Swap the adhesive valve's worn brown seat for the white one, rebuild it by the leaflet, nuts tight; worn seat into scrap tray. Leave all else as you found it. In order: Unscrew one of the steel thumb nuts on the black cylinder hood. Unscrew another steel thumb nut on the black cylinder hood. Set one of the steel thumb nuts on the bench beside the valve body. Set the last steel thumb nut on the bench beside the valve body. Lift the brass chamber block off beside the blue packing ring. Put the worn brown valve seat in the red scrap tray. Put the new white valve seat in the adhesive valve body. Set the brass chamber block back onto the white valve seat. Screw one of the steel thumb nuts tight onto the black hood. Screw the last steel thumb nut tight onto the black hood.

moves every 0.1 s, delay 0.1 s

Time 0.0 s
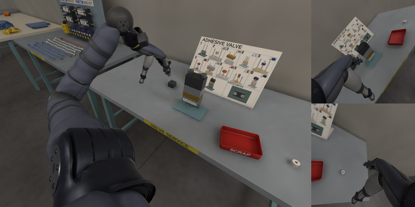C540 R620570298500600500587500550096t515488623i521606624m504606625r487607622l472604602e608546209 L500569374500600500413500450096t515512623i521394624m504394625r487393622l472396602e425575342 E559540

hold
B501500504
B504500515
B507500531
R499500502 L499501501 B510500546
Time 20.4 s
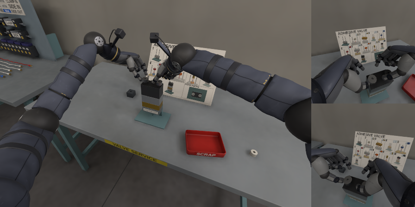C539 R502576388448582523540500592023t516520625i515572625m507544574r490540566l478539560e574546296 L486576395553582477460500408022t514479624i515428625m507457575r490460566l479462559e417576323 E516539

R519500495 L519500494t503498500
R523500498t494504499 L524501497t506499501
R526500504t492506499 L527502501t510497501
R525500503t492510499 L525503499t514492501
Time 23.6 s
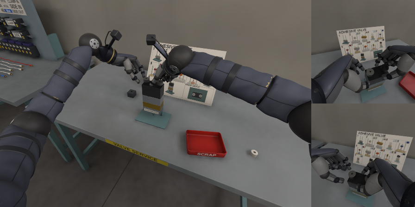C538 R501576386448582523540500592021t515521624i516570625m507544574r490540566l478539560e575547297 L485576392553582477460500408021t515479624i515430625m507457575r490460566l479462559e415577322 E516539

R518499496i499503500 L517499496i500497501
R522498498t495504499 L522501496t505494500
R526500504t494505499 L527502502t508494500
R524500503t493509499 L524502501t511489501
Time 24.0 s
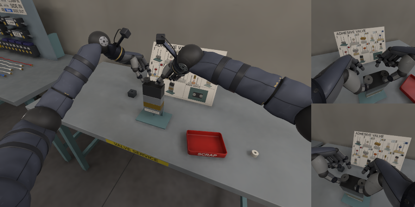C538 R507576386448582523540499592028t519515625i515572625m507544575r490540566l478539560e581547295 L492576393553582476460500409030t507487624i515428626m507457575r490460566l479462559e420576324 E516539

R510501484t493516498 L508502483t511480500
R494502467t497518498 L491502466t505481499
R485500471t501504500 L485500471t499496500
R490497487t503498501 L489498487t497503500
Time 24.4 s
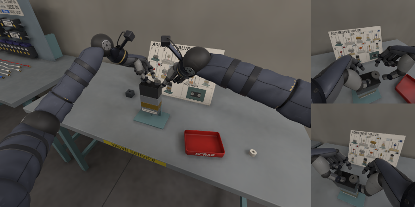C539 R509577378447582523540500592019t512524623i515572625m507544575r490540566l478539560e584547291 L493577385552582477460500408018t519475624i515428626m507457575r490460566l479462559e414579320 E516539

R498500498t503496501 L497500498t496506500
R502502502
R500501502 L501500502
R493499503t500499500 L493499503
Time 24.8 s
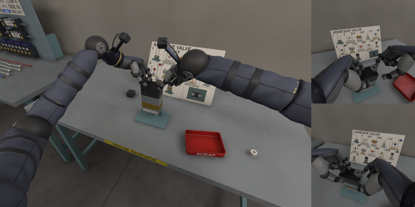C539 R507577376448582523540500592021t515522624i515573625m507544575r490540566l478539560e585546292 L491576383553582477460500408021t516478624i515428626m507457575r490460566l479462559e412580319 E516539

R487499504 L487499505
R483500504 L484500504
R481500501i501497500 L482500502
R478500496 L479500498i499504499
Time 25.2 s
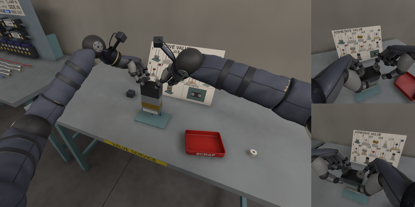C539 R503576378448582523540500591024t515522624i514576625m507544575r490540566l478539560e581546294 L488576384553582477459500409024t515479624i516424626m507457575r490460566l479462559e410579319 E516539

R481500496i502492500 L482500498i499508498
R495499516i502489499 L497499517i500512498
R512499534i501490499 L512499534i501512498
R521500525i500499500 L521500525i500503500
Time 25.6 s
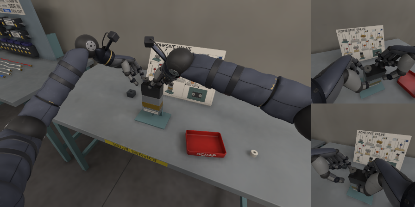C539 R499576381448582523540499592021t515521624i516572625m507544574r490540566l478539560e577546296 L484576388553582477460500408022t515479624i515427625m507457575r490460566l479462559e411579319 E516539

R520501506i499502500 L520502506i500498501
R518499496i499503500 L517500495t502497500e504499502
R522499498t495504499 L523501496t505494500
R526500504t495506499 L526501502t508493500
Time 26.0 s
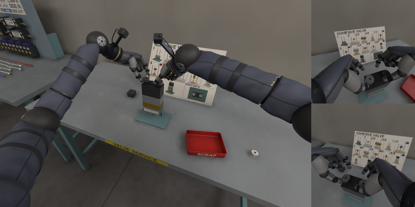C539 R505576386448582523540500592025t519517625i515571625m507544575r490540566l478539560e579547295 L490576393552582476460500409026t509484624i515428625m507457575r490460566l479462559e419576323 E516539

R524500504t494509499 L524502501t510488500
R510501484t494516498 L508502483t509480500
R492502467t498518498 L489503467t503483499
R479500475t501504500 L478500475t499498500
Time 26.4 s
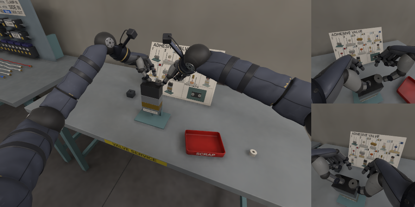C539 R510576383447582523540500592023t513520624i515572625m507544575r490540566l478539560e583547293 L495576390552582477460499409021t518478624i515428625m507457575r490460566l479462559e417577323 E516539

R477497493t502498501 L477497493t497504500
R481500503t503496501 L481500503
R482503502t502497500i501496500 L483503503
R481501495t501498500i501494500 L482501496i500506499
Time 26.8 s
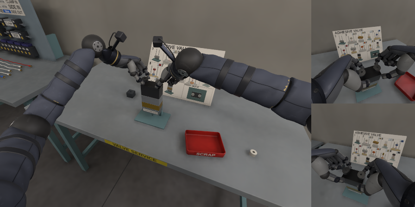C539 R503576378448582524540499591022t514523624i514577625m507544575r490540566l478539560e581546294 L488576385553582477460500408022t516477624i515423626m507457575r490460566l479462559e410579319 E516539

R484499495i501493500 L485499495t499501500i500507499
R499499516i501491499 L500499516i501510499
R515500536i500494499 L516500535i501507500
R522501527i499500500 L522502526i500501500
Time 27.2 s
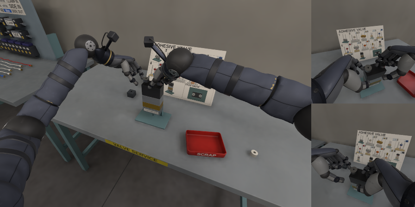C538 R499576381448582523540499592021t515521624i516571625m507544574r490540566l478539560e577546296 L484576388553582477460500408021t515479624i515428625m507457575r490460566l479462559e411578320 E516539

R519501505i499502500 L519502506i500498500
R518498495 L517499495
R521499498t495505499i500502500 L522500496t505494500
R524501505t495506499 L525501504t507491500
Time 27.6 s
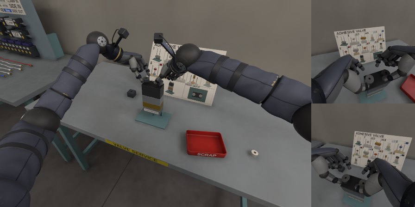C539 R506576386448582523540500592026t519517625i515571625m507544575r490540566l478539560e579547295 L490576393553582476459500409028t510485624i515428625m507457575r490460566l479462559e419576324 E516539

R521502505t495510499 L519503504t506486499
R504503485t498515499 L500503484t502486499
R483501464t501508499 L483501465t499495499
R477497472t502500500 L478497472t498502500e471505486
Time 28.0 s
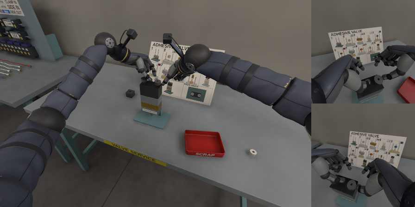C539 R510577383447582523540500592021t513522624i515572625m507544575r490540566l478539560e582547292 L495577390552582476460499408019t518476624i515428625m507457575r490460566l479462559e418578322 E516539

R482497493 L482497492
R485502505t501497501 L485501504t498504500
R485503506i501494500 L485503507
R494501508i501493500 L495501509t499501500
